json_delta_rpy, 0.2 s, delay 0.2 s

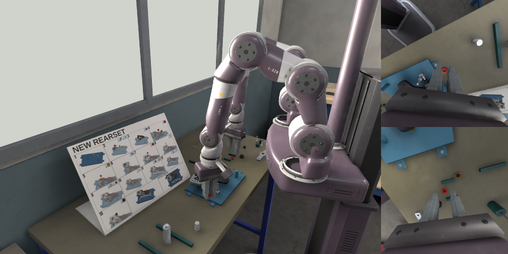R 287 -212 51, 0 0 -100, 91 -42 0, 30. L 336 173 75, 1 0 -100, 82 57 1, 17. Base. Camera 228 864 623, 23 -89 -39, -97 -25 0

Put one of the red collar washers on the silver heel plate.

{"right": {"position": {"x": 0.4, "y": -0.4, "z": -0.3}}, "left": {"position": {"x": 21.4, "y": -45.5, "z": 2.5}, "grip": 0.00}}
